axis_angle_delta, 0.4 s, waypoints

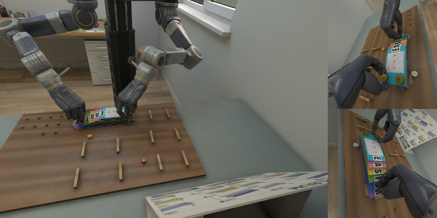R 407 -334 837, 0 1 -100, 82 57 1, 0, tips 15 40 124, 23 48 124, 6 49 125, -10 41 60, -21 40 55. L 482 -155 870, 0 -1 -100, -31 95 -1, 27, tips 15 -26 125, 24 -68 125, 7 -68 125, -10 -41 66, -22 -39 60. Base. Camera 1000 -305 1311, -67 41 -62, 47 88 8

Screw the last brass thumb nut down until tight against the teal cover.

right position: -0.1 -0.1 -0.5; rotation: -0.56 0.83 0.01 0.5; thumb: 0.0 0.3 -0.2; index: 0.1 0.0 0.0; middle: 0.0 -0.1 -0.1; ring: 0.0 0.0 0.0; little: 0.0 0.0 0.0
left position: 0.0 0.0 -0.1; rotation: 0.76 0.39 -0.51 0.2; gripper: 1.5; thumb: 0.0 -0.6 0.0; index: -0.1 0.5 0.0; middle: 0.0 0.7 0.0; ring: 0.0 0.0 0.0; little: 0.0 0.0 0.0
base: 0.0 0.0 0.0
